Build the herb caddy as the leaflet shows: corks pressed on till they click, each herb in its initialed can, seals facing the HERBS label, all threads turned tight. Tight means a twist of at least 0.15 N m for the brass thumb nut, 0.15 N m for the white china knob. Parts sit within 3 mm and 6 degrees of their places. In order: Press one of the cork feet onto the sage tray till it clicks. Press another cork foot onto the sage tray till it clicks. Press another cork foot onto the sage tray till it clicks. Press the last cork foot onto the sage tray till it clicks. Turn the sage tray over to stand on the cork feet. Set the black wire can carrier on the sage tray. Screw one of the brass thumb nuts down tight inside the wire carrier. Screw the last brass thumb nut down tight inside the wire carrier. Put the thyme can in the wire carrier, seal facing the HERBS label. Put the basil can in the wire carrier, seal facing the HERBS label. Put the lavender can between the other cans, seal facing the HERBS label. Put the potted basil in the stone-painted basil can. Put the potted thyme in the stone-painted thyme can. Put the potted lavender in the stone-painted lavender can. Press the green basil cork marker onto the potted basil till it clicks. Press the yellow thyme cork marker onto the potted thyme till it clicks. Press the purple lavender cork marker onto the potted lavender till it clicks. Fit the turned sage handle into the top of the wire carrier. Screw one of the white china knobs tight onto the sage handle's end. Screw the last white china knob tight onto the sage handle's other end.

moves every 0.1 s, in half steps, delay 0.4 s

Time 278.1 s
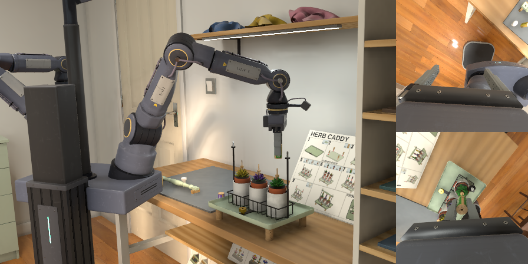C510 R559578585500600500474500404023e485495584 L353560703500600500592500462110e299497648

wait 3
R496510501
R494520499
R494526499
R496526501
R498524500
R498518500
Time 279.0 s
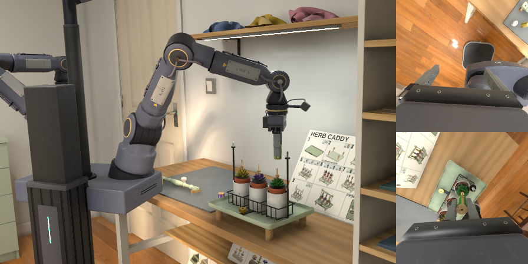C510 R559580585500600500474500404023e485494584 L353560703500600500592500462110e299497648

R498516500
R498514500
R498510500
hold
hold
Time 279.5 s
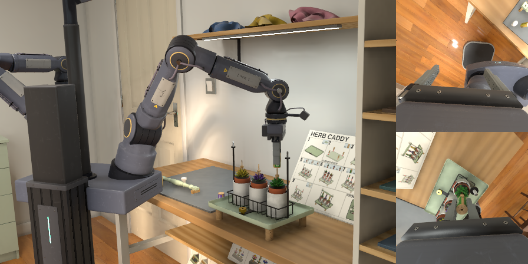C510 R558586585500600500474500404023e486496582 L353560703500600500592500462110e299497648

hold
R498508500
R498518500
R500524500
R500524502
R498520502
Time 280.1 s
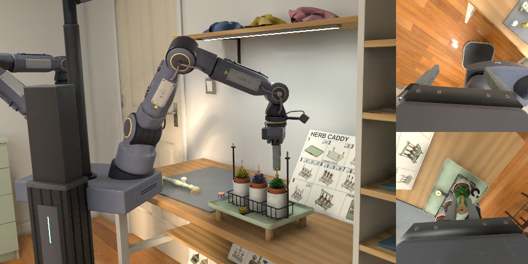C510 R558588585500600500474500404023e487497581 L353560703500600500592500462110e299497648

R498520500
hold
R498518498
R498510500
R498500500
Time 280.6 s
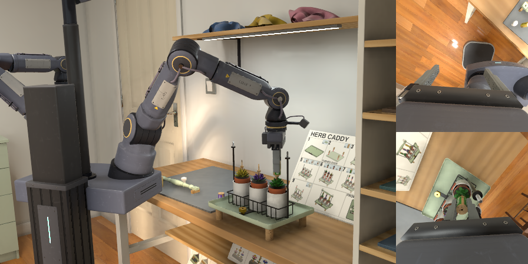C510 R558592585501600500474500404023e488499580 L353560703500600500592500462110e299497648

R498490500
R498484500
R498484500
hold
R500498500
